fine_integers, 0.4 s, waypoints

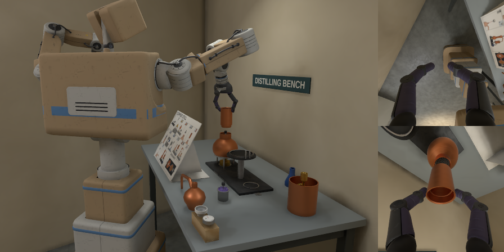R 438 -397 307, 33 -11 -94, 29 96 -1, 51, tips 0 -34 146, 0 34 146. L 406 279 351, 0 0 -100, 0 -100 0, 26, tips 0 22 146, 0 -21 147. Base. Camera -1004 -580 525, 95 25 -21, 25 -97 -1
43844,-39650,30736,4131,27598,-842,5141,0,-3446,14589,0,3355,14636,40550,27891,35133,31403,61,40,2638,0,2195,14580,0,-2103,14672,0,0,0

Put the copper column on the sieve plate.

43673,-39389,29030,4156,27582,-807,3766,0,-1792,14207,0,957,14035,40555,27843,35176,31444,-83,-21,2617,0,2204,14578,0,-2026,14668,11,5,16
